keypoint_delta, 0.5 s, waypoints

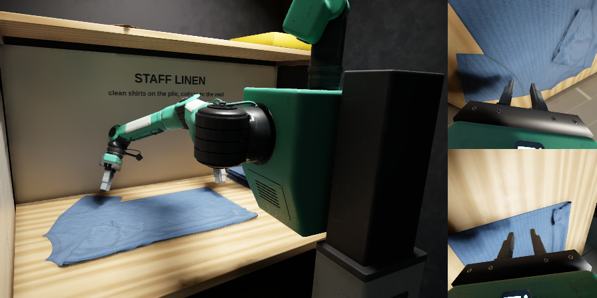R 0 409 1268, 16 91 -39, 53 -41 -75, 35. L -437 404 1112, -18 90 -41, 9 -40 -91, 35. Base. Camera 493, 1 21 98, 100 -4 0

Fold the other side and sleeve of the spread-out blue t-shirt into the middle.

R472530573432497569434538559 L462536548441525585448484594
